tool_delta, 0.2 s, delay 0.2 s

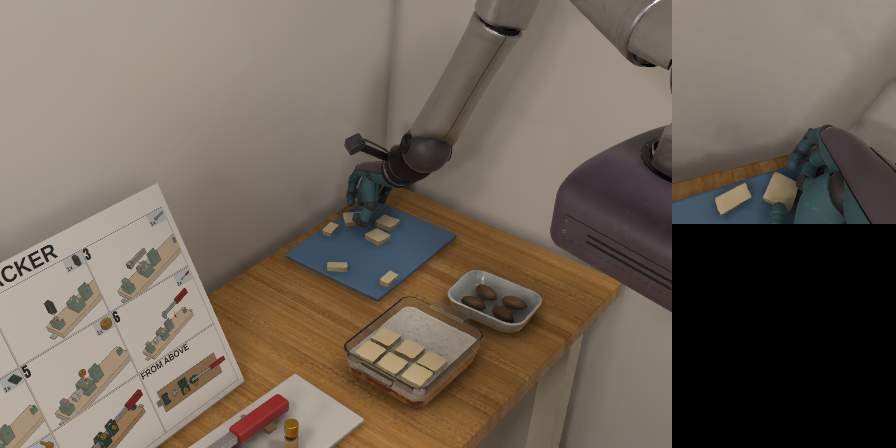R 54 914 1416, -35 94 -7, -18 0 98, 22, tips 17 21 106, 17 73 107, 6 43 74, -10 40 66, -22 39 59. Camera 935, 2 55 83, 100 -3 0

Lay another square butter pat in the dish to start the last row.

R497500511500500500499t500500500i500500500m500500500r500500499l500500500
